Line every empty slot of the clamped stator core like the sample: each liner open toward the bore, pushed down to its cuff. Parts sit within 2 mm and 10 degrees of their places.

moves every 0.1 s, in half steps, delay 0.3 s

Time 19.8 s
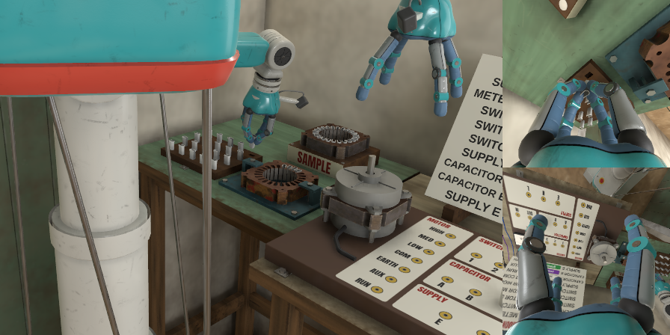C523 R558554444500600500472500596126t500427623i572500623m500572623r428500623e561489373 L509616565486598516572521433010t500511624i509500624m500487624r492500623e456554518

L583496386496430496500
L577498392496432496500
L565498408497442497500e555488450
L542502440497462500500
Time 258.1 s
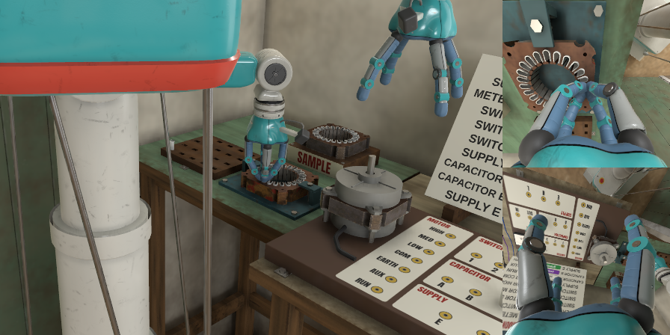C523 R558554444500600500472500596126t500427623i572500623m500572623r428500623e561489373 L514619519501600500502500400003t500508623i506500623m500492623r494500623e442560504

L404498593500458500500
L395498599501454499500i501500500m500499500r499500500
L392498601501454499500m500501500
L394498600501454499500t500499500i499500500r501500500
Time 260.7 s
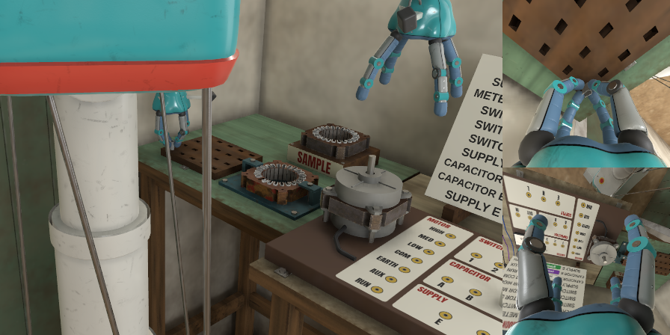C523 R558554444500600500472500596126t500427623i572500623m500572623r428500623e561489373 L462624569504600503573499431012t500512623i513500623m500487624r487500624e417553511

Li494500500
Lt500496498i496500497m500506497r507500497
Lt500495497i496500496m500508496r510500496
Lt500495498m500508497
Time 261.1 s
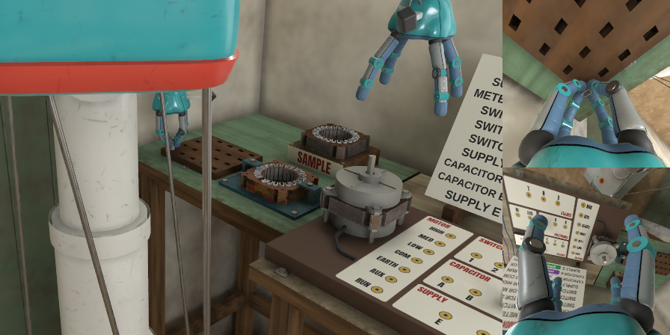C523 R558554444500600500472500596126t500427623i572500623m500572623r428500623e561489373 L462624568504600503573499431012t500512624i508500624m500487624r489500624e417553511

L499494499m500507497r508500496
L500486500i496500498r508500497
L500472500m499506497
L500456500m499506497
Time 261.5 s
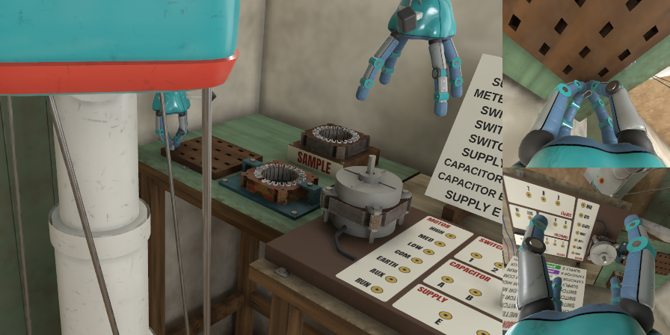C523 R558554444500600500472500596126t500427623i572500623m500572623r428500623e561489373 L462624568504600503573499431010t500511623i507500623m500488623r490500624e417553511

L504450496500506500500
L512452489500514500500
L530470470501534501500
L550488451501554501500
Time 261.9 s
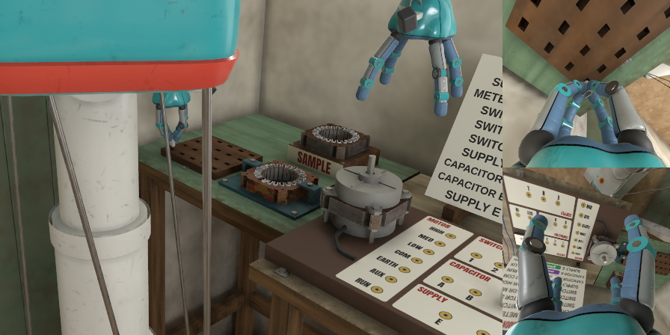C523 R558554444500600500472500596126t500427623i572500623m500572623r428500623e561489373 L462618568504600503573499431010t500511623i507500623m500488623r490500624e415553511

L567498436500570503500
L577498430500580503500
L578498426501584501500
L580498424501586501500m499506498r508500496
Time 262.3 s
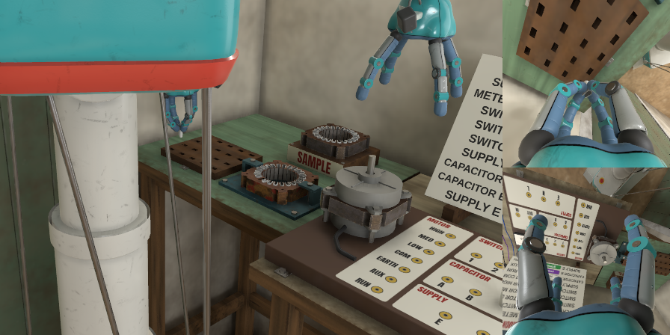C523 R558554444500600500472500596126t500427623i572500623m500572623r428500623e561489373 L469612562504600503554500416010t500511623i507500623m500488623r490500624e414552512

L580498424501584501500m499506498e538498533
L578496426501584501500m499506498
L578498426500584503500m499506497
L578498426499584501500i497500499m499506497
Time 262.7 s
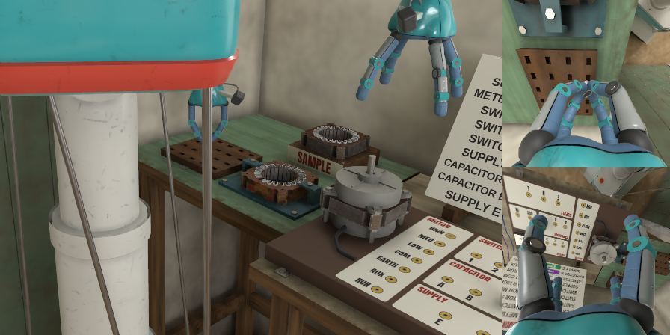C523 R558554444500600500472500596126t500427623i572500623m500572623r428500623e561489373 L486612546503600502495502400010t500511623i507500623m500488624r490500624e418552516

L569496434499574501500m499506497
L558498445500562500500m499506497
L538502462500542500500m499506497
L519506480499522501500m498506497
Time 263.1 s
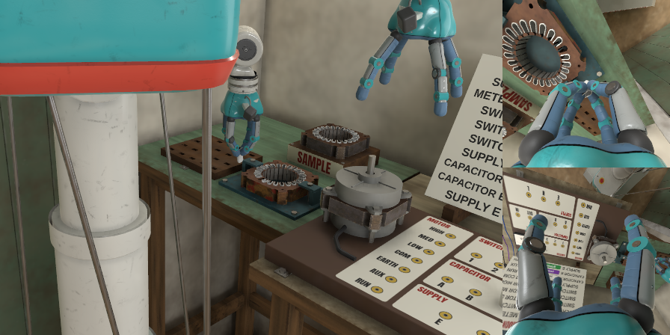C523 R558554444500600500472500596126t500427623i572500623m500572623r428500623e561489373 L503612530501600501436502423010t500511623i507500623m500488624r490500624e430552522

L506508492m498506497r509500495
L500508497499502499500m498506497
Lm498506497
L497500500m498506497
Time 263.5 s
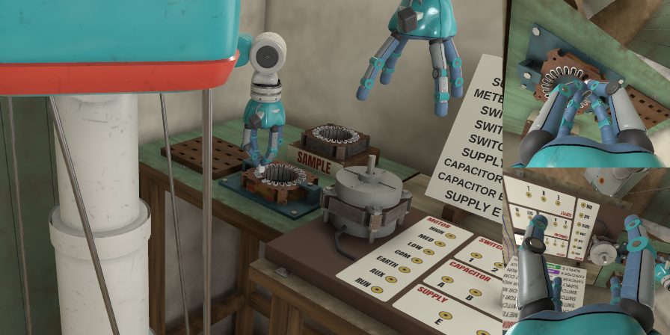C523 R558554444500600500472500596126t500427623i572500623m500572623r428500623e561489373 L512613521501600501414501448010t500511623i507500623m500488624r490500624e440552524

Lm498506497
Lm498506497
Lm498506498
Lm498506498
Lm498506498
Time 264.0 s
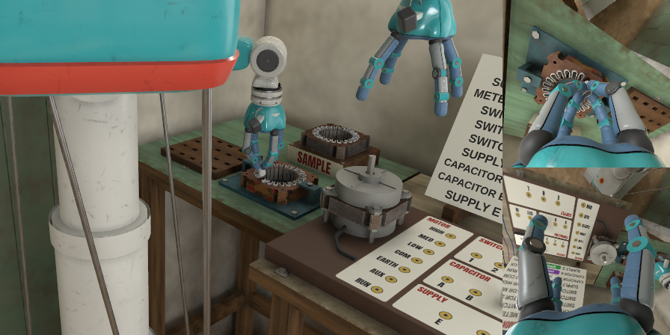C523 R558554444500600500472500596126t500427623i572500623m500572623r428500623e561489373 L512615521501600500414501449010t500511623i507500623m500488624r490500624e440552523

Lm498506497
Lm498506497
Lm498506497
L500498500501498501500t500494497i495500497m498508496r512500494
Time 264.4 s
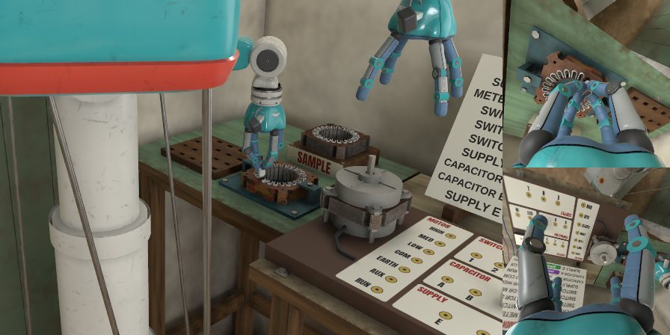C523 R558554444500600500472500596126t500427623i572500623m500572623r428500623e561489373 L512614521501600500414501449010t500511623i507500623m500488624r490500624e440552523

L500502500504490504500t499490494i487500492m498515491r518500489
L501506499505484506500t499484490i480500486m498523485r525500483
L500508497506488503500t499484490i479500486m498524485r526500482
L500510497t499484490i480500486m498523485
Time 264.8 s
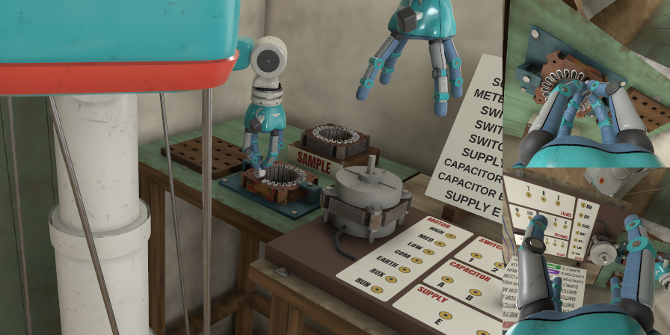C523 R558554444500600500472500596126t500427623i572500623m500572623r428500623e561489373 L512615521500600501415501448009t500511623i507500623m500488624r490500624e440552523

L496514498t499484490i480500486m498524484r527500481
L494518500t499483489i479500485m498524484r527500480
L494522500t499482489i478500484m498526483r529500479
L494526500t499480487i476500482m498528480r531500476
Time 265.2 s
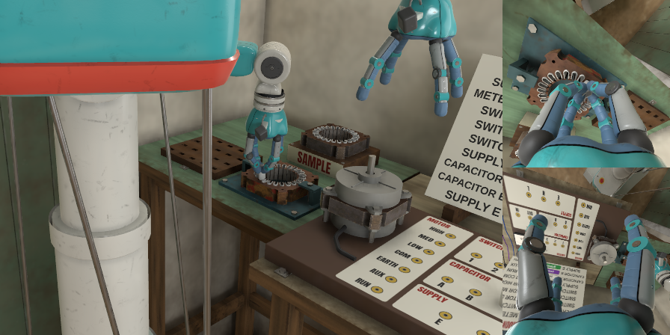C523 R558554444500600500472500596126t500427623i572500623m500572623r428500623e561489373 L513617521498600504419500442008t500510623i506500622m500489623r491500624e442553521

L496522498t499479485i474500479m498530477r533500473
Li472500477m500531476r532500474
hold
hold
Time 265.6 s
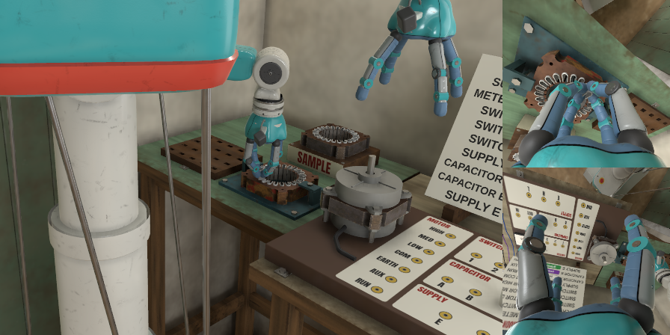C523 R557554444500600500472500596126t500427623i572500623m500572623r428500623e561489373 L513620521499600504419501442007t500510623i505500622m500490623r491500623e442554521

hold
L494510500
hold
hold
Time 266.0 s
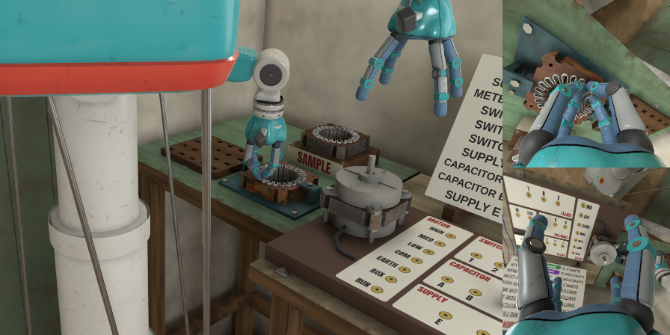C523 R557554444500600500472500596126t500427623i572500623m500572623r428500623e561489373 L513620521499600504419501442007t500510622i505500621m500490623r491500623e442554521

L497504500t500489494i485500490m500517490r518500489
L500498500t500499500i499500500m500501500r501500500
L500496500499500501500t500501500i501500500m500499500r499500500
L500494500t500502500i502500500m500498500r498500500
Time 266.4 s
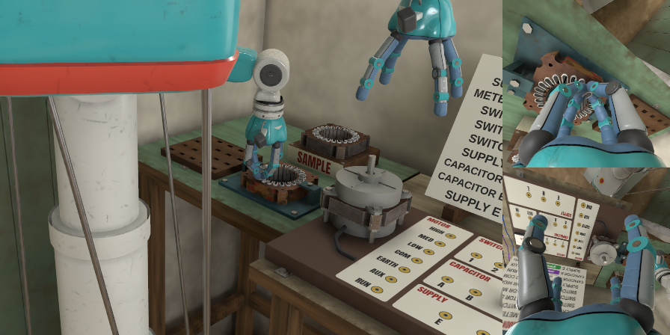C523 R557554444500600500472500596126t500427623i572500623m500572623r428500623e561489373 L513620521498600504419501442007t500510622i505500621m500490623r491500623e442554521

L497482500499504499500t500503499i503500499m500497499r497500499
L497468500497508497500t500503499i503500499m500497499
L496468501496510496500r498500499
L496478501496506496500t500496501i499500502m500504501r505500500
